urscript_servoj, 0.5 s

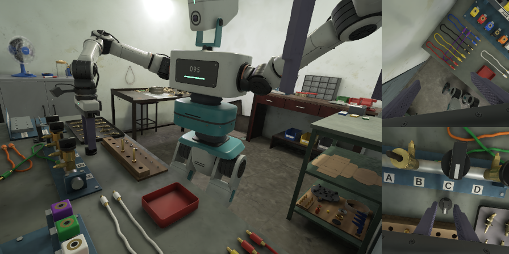R joints 114 37 -125 97 -73 69 -115, 482 -206 882, 0 0 -100, -23 -97 0, 40. L joints 145 49 -131 60 117 -110 40, 464 464 1175, 0 0 -100, 59 -81 0, 128. Torso joints 326. Base. Camera 811 461 1195, -78 -54 -32, -59 81 8
servoj([1.9815, 0.6455, -2.1740, 1.6973, -1.2703, 1.2010, -2.0127]) # right
rq_move(175) # right
servoj([2.5342, 0.8473, -2.2868, 1.0517, 2.0406, -1.9236, 0.6949]) # left
rq_move(0) # left
set_torso([0.326])
set_base([0.000, 0.000, 0.0000])

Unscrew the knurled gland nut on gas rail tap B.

servoj([2.1264, 0.5523, -2.1946, 1.5930, -1.0934, 1.2911, -1.2611]) # right
